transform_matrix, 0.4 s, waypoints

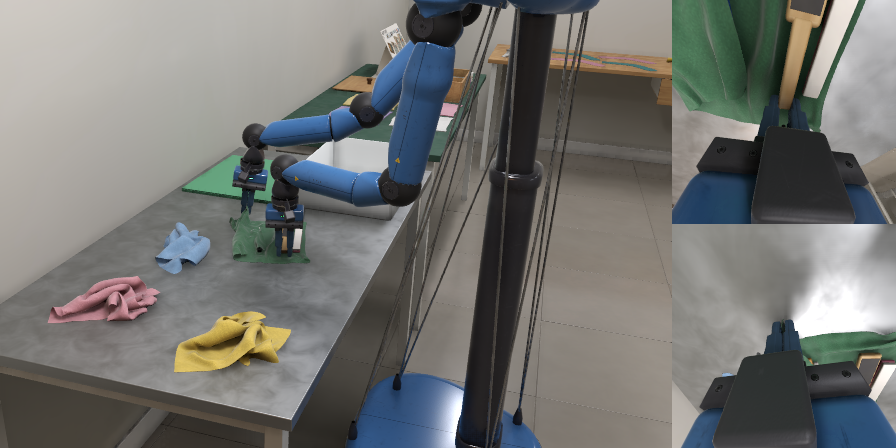R 626 -96 830, 14 0 -99, -94 -30 -13, 6. L 433 113 817, 0 -1 -100, -96 -28 0, 17. Base. Camera -140 1739 1612, 24 -89 -38, -96 -27 4
right matrix: 0.300 -0.944 0.136 0.626 -0.953 -0.304 -0.003 -0.096 0.044 -0.129 -0.991 0.830; gripper: 0.006
left matrix: 0.278 -0.960 0.000 0.433 -0.960 -0.278 -0.006 0.113 0.005 0.001 -1.000 0.817; gripper: 0.017
base: 0.000 0.000 0.000

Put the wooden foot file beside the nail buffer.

right gripper: 0.000
left matrix: 0.278 -0.961 0.000 0.434 -0.961 -0.278 0.004 0.113 -0.004 -0.001 -1.000 0.827; gripper: 0.032
